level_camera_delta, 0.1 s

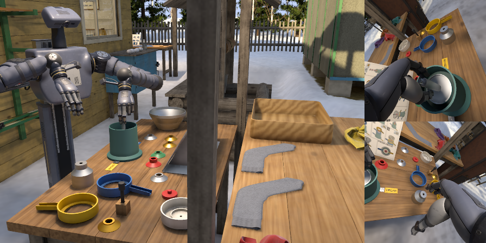R -458 345 1305, 0 100 0, 72 0 -70, 96, tips 15 -12 123, 21 106 124, 4 106 125, -13 107 122, -28 104 102. L -281 435 1447, 0 100 -1, -16 1 99, 34, tips 15 -22 125, 24 -71 126, 7 -71 125, -10 -41 61, -21 -40 56. Base. Camera 614, 0 29 96, 100 1 0

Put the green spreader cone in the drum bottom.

R500500500t500500500 L500500500500500500499t500500500i500500500m500500500r500500503l500500503 B500500500
